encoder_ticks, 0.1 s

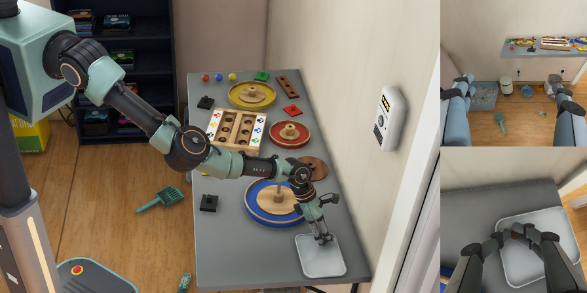R joints 5 55 43 37 -50 123, 341 -819 24, 7 -47 -88, -87 -45 17, 6, tips 0 -13 145, 12 6 146, -12 15 146. L joints -8 44 85 119 -52 -4, 516 334 138, 61 -72 -34, -78 -62 -8, 126, tips 0 75 145, 12 -74 147, -12 -74 147. Torso joints 824. Base. Camera -709 -1155 1213, 65 43 -63, 56 -83 0
2107,2679,2540,2466,1479,3446,6,0,-13,145,12,6,146,-12,15,146,1962,2552,3010,3399,1454,2000,126,0,75,145,12,-74,147,-12,-74,147,824,0,0,2048

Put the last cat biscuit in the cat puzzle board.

2107,2679,2540,2467,1479,3447,3,0,-11,145,12,6,145,-12,12,146,1962,2552,3010,3399,1455,2000,126,0,75,145,12,-74,147,-12,-74,147,824,0,0,2048
